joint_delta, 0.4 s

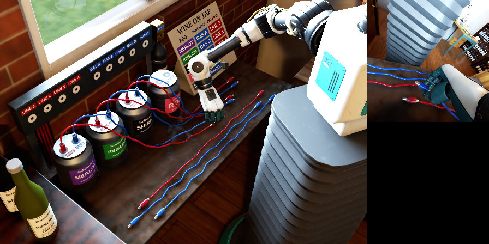R joints -27 57 81 -83 76 64, 185 -379 75, -9 -1 -100, -7 100 0, 9, tips 16 36 124, 20 61 126, 4 58 126, -13 54 122, -28 55 109. Torso joints 452. Base. Camera 710 596 1187, -26 -65 -72, -93 36 1

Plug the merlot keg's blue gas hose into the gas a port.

R535556564523554464491t501519494i499487496m500493497r500498499l500500500 B500500500
